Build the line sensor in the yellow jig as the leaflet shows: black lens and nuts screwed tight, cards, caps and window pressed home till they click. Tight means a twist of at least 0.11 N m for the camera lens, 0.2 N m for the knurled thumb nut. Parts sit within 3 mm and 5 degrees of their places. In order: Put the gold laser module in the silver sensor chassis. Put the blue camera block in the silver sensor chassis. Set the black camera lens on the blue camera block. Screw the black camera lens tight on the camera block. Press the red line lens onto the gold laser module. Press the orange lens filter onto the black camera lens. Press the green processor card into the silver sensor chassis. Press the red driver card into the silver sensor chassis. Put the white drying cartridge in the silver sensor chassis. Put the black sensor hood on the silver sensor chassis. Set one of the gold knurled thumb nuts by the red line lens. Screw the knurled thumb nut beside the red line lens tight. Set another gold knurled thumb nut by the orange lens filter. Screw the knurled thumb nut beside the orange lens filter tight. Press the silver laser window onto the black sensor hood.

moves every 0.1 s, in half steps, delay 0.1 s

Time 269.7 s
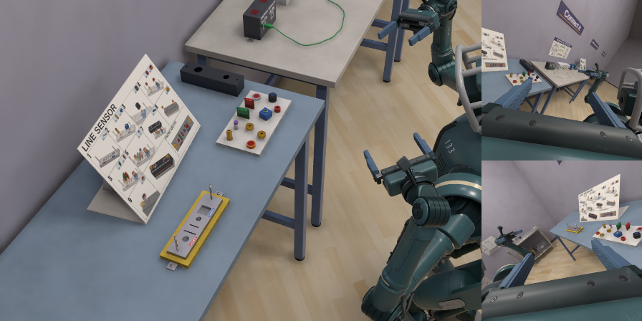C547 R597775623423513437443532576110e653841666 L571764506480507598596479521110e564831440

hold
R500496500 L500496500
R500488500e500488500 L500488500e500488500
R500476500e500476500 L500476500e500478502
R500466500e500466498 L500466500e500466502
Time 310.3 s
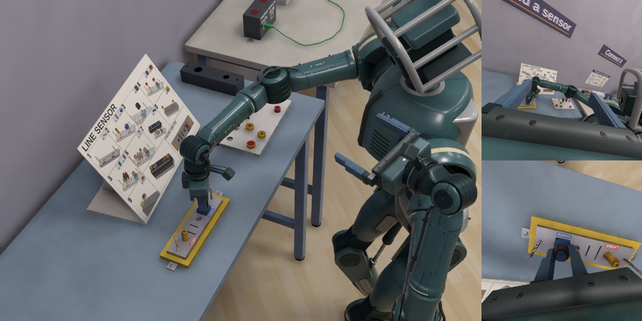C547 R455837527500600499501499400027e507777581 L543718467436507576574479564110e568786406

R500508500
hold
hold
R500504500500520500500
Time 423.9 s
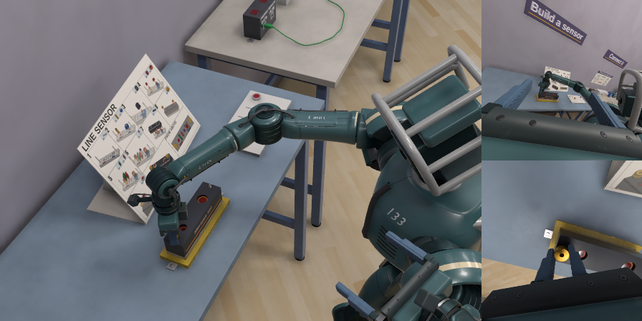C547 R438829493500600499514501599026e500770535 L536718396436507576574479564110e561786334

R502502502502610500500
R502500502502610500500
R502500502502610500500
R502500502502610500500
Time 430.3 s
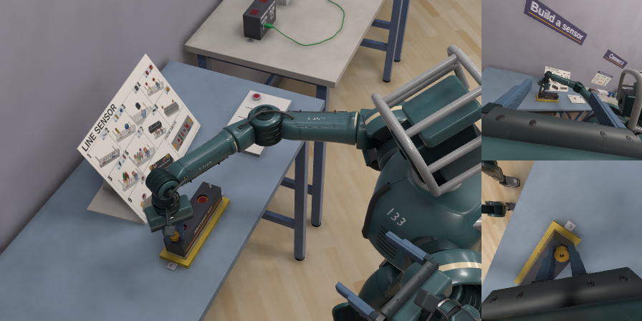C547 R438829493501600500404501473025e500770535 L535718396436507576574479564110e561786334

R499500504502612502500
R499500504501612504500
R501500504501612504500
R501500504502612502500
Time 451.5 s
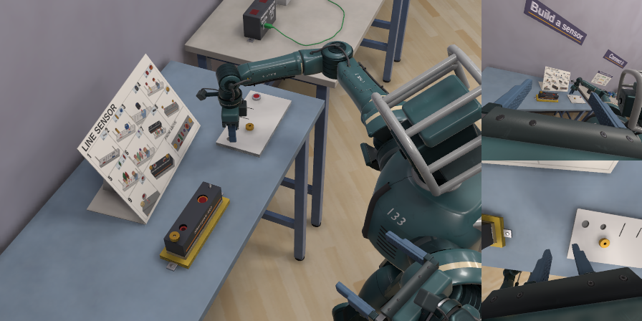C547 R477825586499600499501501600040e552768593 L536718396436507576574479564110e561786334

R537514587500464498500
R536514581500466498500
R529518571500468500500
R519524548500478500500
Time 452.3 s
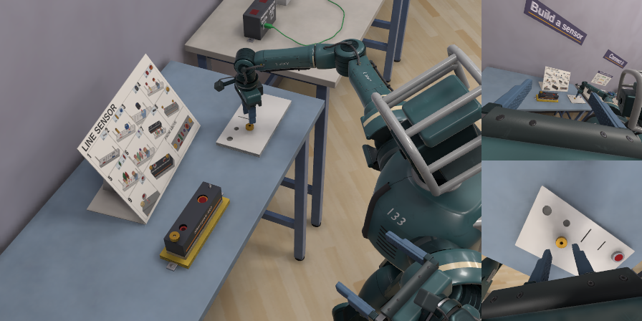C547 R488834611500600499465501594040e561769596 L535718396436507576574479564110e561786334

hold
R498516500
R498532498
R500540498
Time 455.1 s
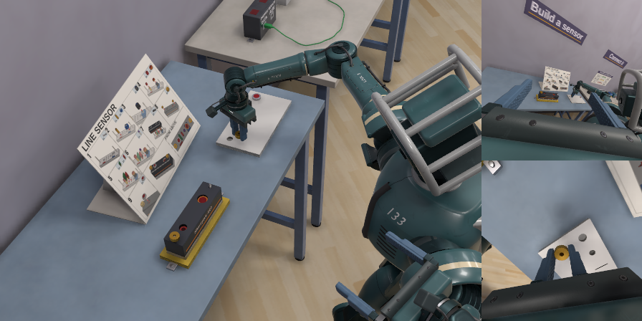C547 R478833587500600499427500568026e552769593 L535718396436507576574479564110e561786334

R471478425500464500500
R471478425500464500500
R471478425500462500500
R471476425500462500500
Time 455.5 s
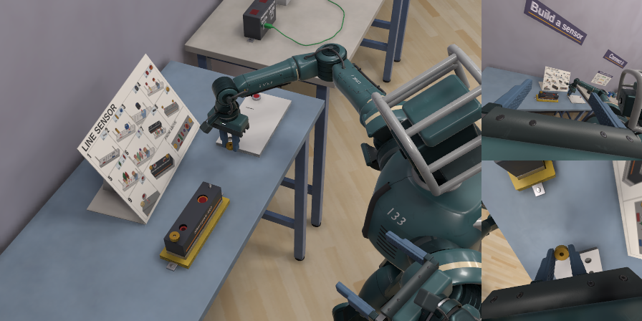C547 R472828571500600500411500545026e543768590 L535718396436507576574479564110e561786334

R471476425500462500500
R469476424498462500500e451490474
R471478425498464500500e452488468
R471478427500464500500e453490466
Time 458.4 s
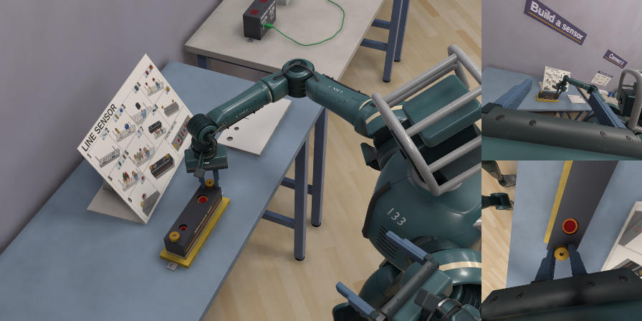C547 R459828538500600500400500496026e523769577 L536718396436507576574479564110e561786334

R500504500500586502500
R500504500500596502500
R500502500500596502500
R500502500502596502500
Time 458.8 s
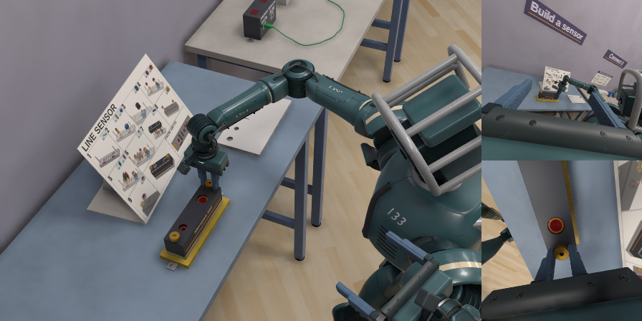C547 R460828538500600499419500559026e524769577 L536718396436507576574479564110e561786334

R498504500502596502500
R498502500502596502500
R498502500502596502500
R498502500502596502500
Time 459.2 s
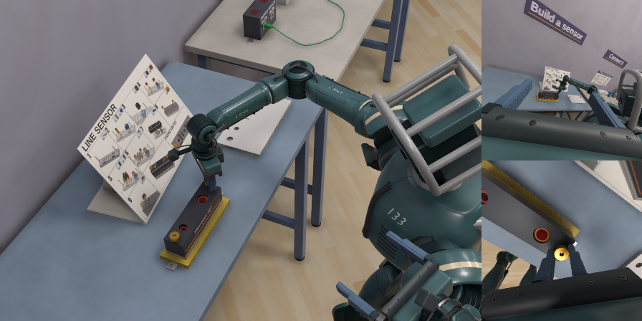C547 R460828537500600499479501598026e523770577 L536718396436507576574479564110e561786334

R498504500502594502500
R498504500502596502500
R498502500502596502500
R500502500502596502500
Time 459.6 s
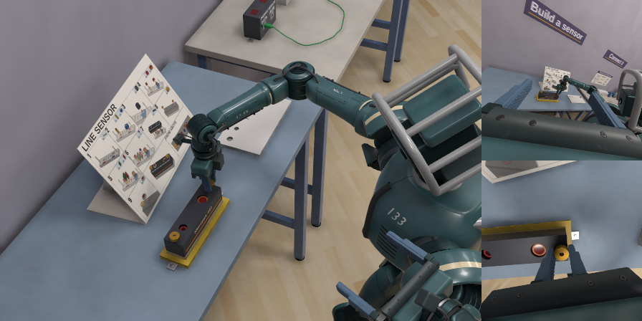C547 R460828537500600499548501588026e524771577 L536718396436507576574479564110e561786334

R500504500502596502500
R500504500502594500500
R500504500500594500500
R500502500500594502500
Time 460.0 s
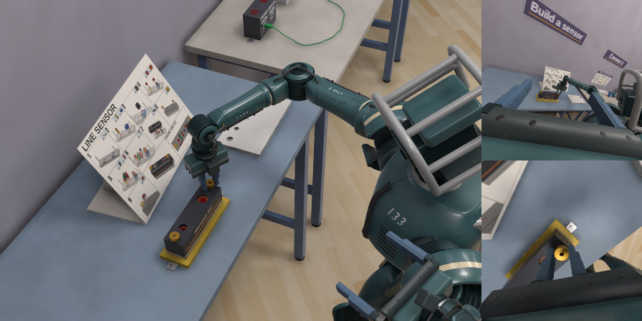C547 R460828537500600500590500543026e524772577 L536718396436507576574479564110e561786334

R500502500500596502500
R500504500500596502500
R500504500500596502500
R500502500500596502500
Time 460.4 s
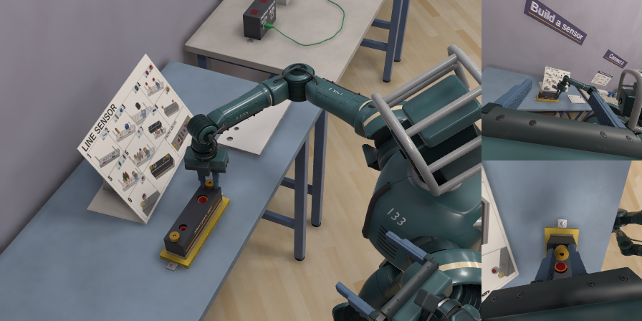C547 R459828537500600500594500465026e524773577 L536718396436507576574479564110e561786334

R500502500500574500500
R500502500500536500500
hold
hold
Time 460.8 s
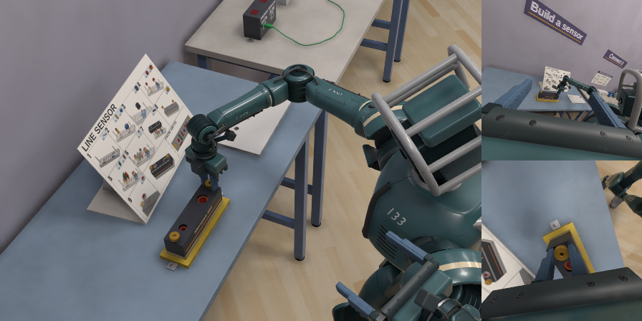C547 R459828537500600500576500435026e524773577 L536718396436507576574479564110e561786334

R500502500500498500510
R500502500500498500508
hold
hold
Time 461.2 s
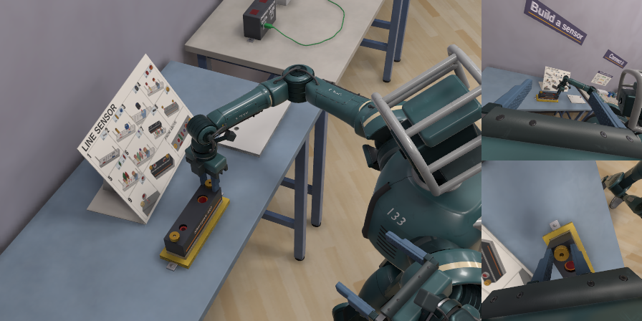C547 R459829537500600500577500436034e524773577 L535718396436507576574479564110e561786334

R500498500500492500500
R500498500500454500500
R500500500500414500500
R500500502500394500500
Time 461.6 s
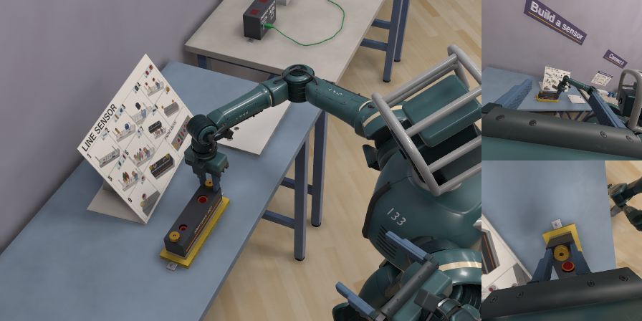C547 R459828537500600500594500465034e524773577 L535718396436507576574479564110e561786334

R500500502500392500500
R500500500500390500500e498492500
R500500500500390498500
R500500500500390498500
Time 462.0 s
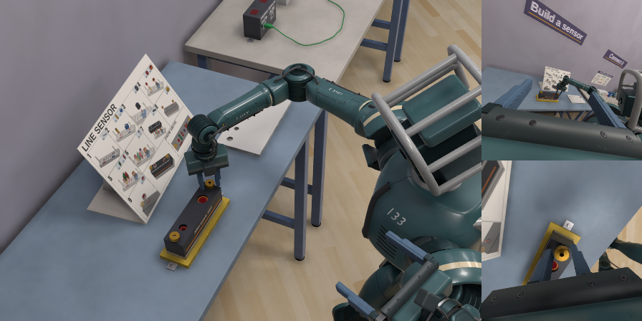C547 R459828538500600500594500535034e524773577 L535718396436507576574479564110e561786334

R500500500500390500500
R500500500500390500500
R500500500500390498500
R500500500500390498500
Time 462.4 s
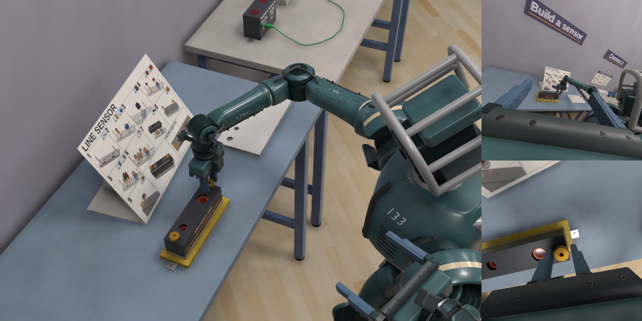C547 R459828538500600500538500593034e524772577 L536718396436507576574479564110e561786334

R500500500500390500500
R500500500500390500500
R500500500500392498500e500494500
R500500500500392498500
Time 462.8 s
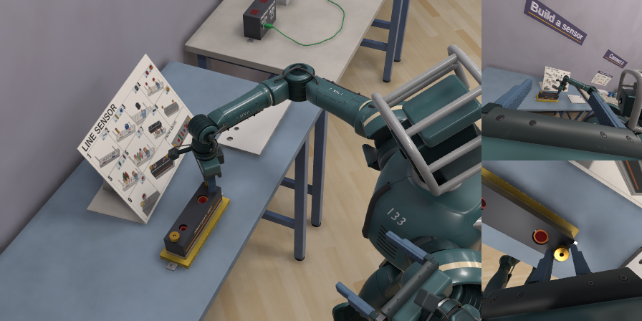C547 R460828538500600500449500586034e524772577 L536718396436507576574479564110e561786334

R500500500500390498500
R500500500500390498500
R500500500498390498500
R500500500498390500500
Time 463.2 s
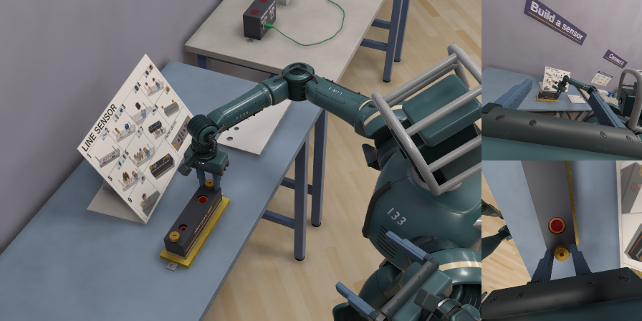C547 R459828538500600500405500531034e524772577 L535718396436507576574479564110e561786334

R500500500500390500500
R500500500500390498500
R500500500500390498500e498490500
R500500500500390500500
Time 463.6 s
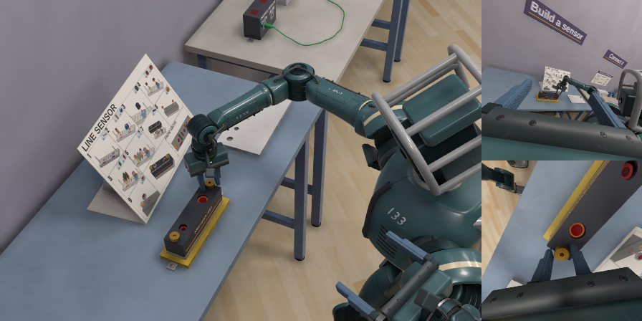C547 R459828538500600500413500451034e524772577 L535718396436507576574479564110e561786334

R500500500500390500500
R500500500500392498500
R500500500500390498500
R500500500500390498500
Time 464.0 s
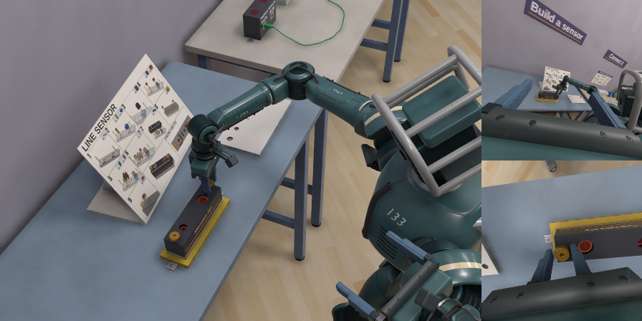C547 R459828537500600500476500403034e524771577 L536718396436507576574480564110e561785333

R500500500500398498500
R500500500500436500500
hold
R500500500500496500500
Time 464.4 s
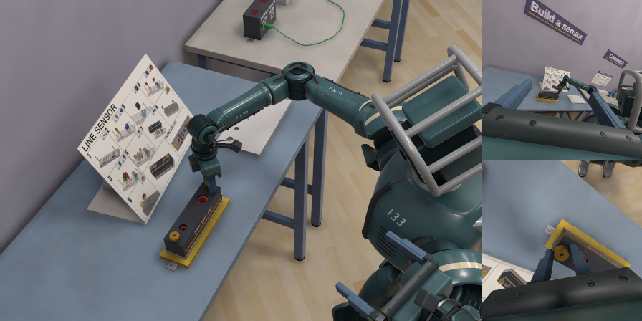C547 R459828537500600500535500406034e524771577 L535718396436507576574479564110e561786333

R500500500500500500466
hold
hold
hold
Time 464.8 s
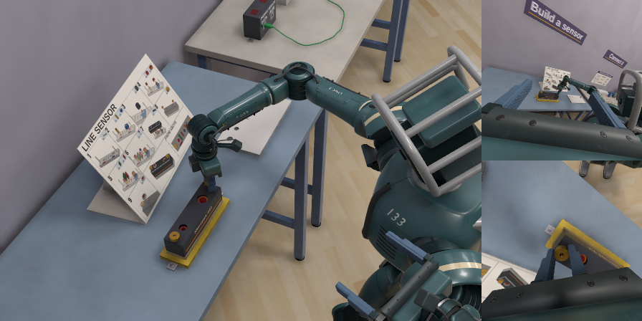C547 R459828537500600500535500406025e524771577 L535718396436507576574479564110e561786333

R500500500500508500500
R500500500500546500500
R500500500500586500500
R500500500500606500500e500494500
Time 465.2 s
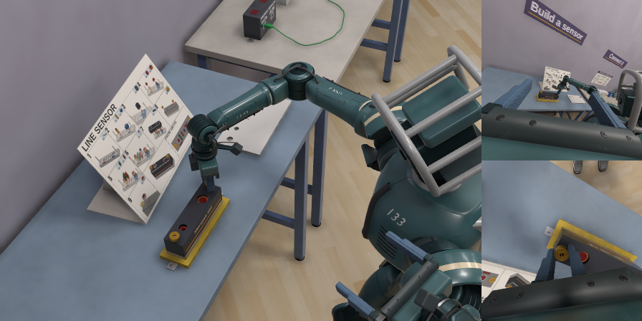C547 R459828537500600500513500401025e524771577 L535718396436507576574479564110e561786333

R500500500500610502500
R500500500502610502500
R500500500500610502500
R500500500500610502500
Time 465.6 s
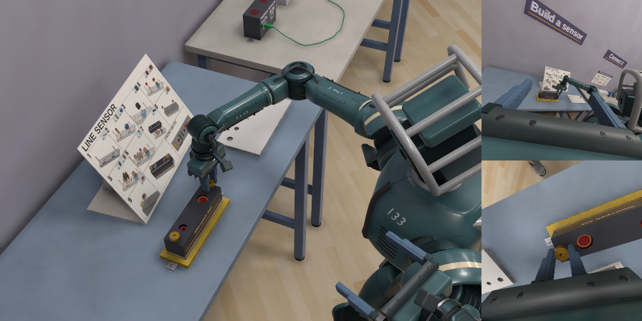C547 R459828538500600500436500423025e524771577 L535718396436507576574479564110e561786334

R500500500500610500500
R500500500500610502500
R500500500500610502500
R500500500500610502500e500498500
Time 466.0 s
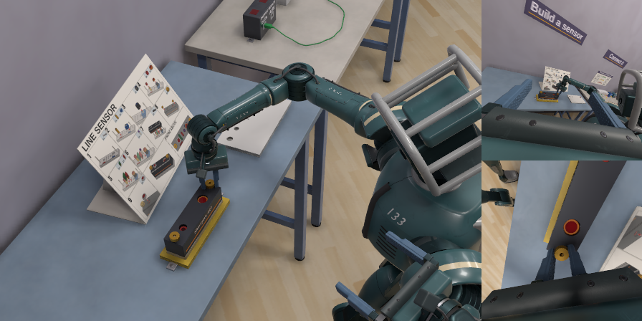C547 R459828538500600500400500495025e524772577 L535718396436507576574479564110e561786334

R500500500500610502500
R500500500500610502500
R500500500500610502500
R500500500502610502500
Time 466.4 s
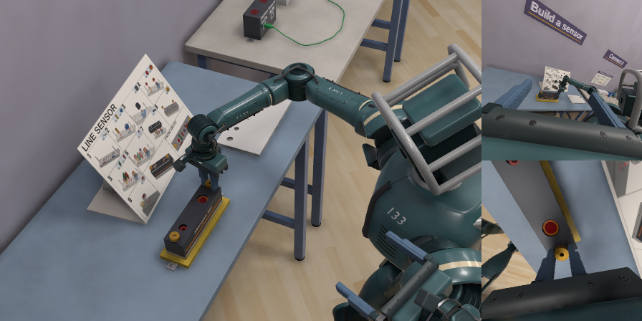C547 R459828537500600499429500570025e524772577 L535718396436507576574479564110e561786334

R500500500502610500500e500498500
R500500500500610500500
R500500500502610502500
R500500500502610502500
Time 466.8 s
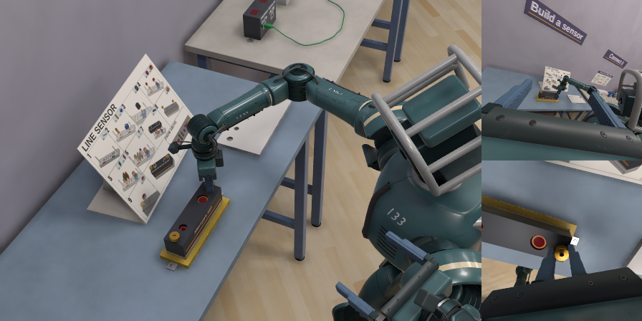C547 R459828537500600499503501600025e524772577 L535718396436507576574479564110e561786334

R500500500500610500500e500496500
R500500500500610500500
R500500500500610502500
R500500500500610502500
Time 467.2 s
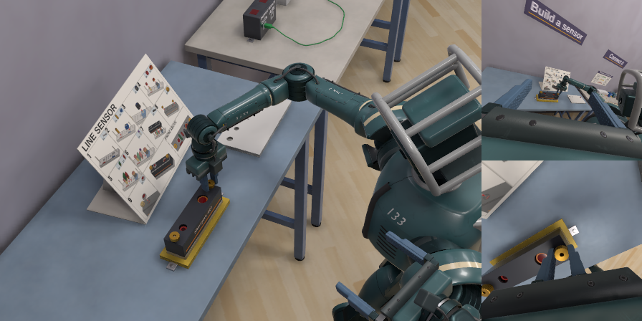C547 R459828537500600500575500566024e524772577 L535718396436507576574479564110e561786334

R500500500500610502500
R500500500500610502500
R500500500500610502500
R500500500500610502500e498494500
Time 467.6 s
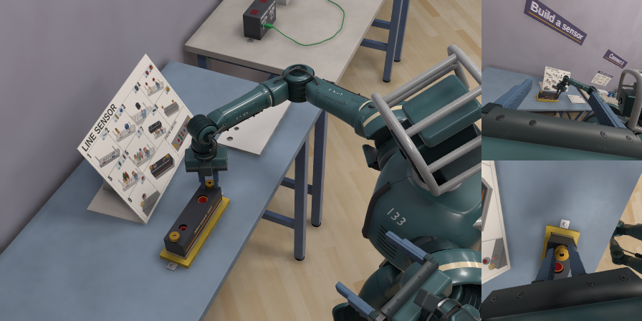C547 R459828537500600500599500489024e524773577 L535718396436507576574479564110e561786334

R500500500502602502500
R500500500502564502500
R500500500502524502500
hold
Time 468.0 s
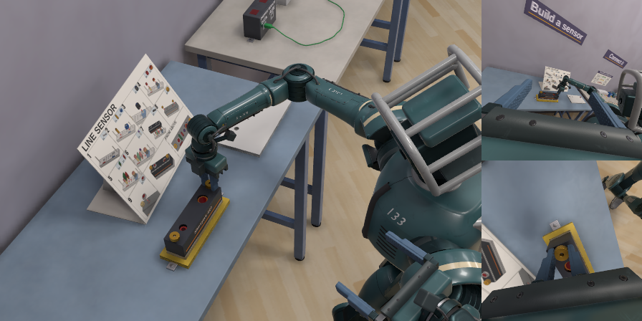C547 R459828537500600500576500436024e524773577 L535718396436507576574479564110e561786334

hold
R500500500500498500510
hold
hold
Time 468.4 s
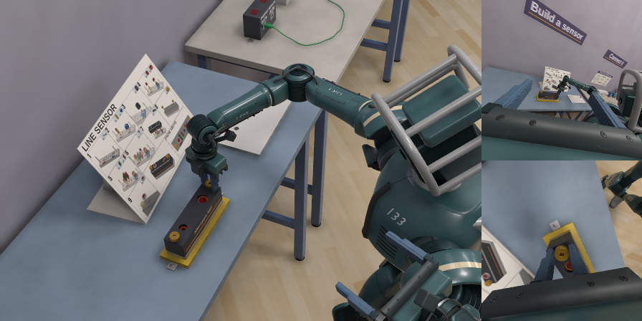C547 R459829537500600499576499435032e524773577 L535718396436507576574479564110e561786334

hold
R500500500502494500500
R500500500500456500500
R500500500500412500500
